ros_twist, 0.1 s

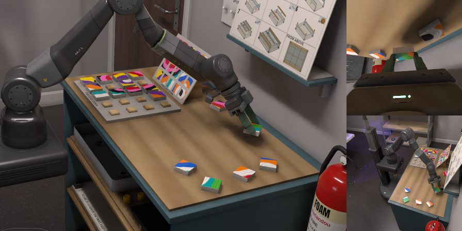R 717 -335 77, 43 -45 -78, 73 68 1, 49. Base. Camera -300 -1622 905, 44 78 -45, 89 -45 7

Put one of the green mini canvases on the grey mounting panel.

twist: {linear: {x: -0.121, y: 0.224, z: 0.024}, angular: {x: 0.07, y: 0.02, z: -0.42}}
gripper: {position: 0.040}
cmd_vel: {linear: {x: 0.000, y: 0.000}, angular: {z: 0.00}}
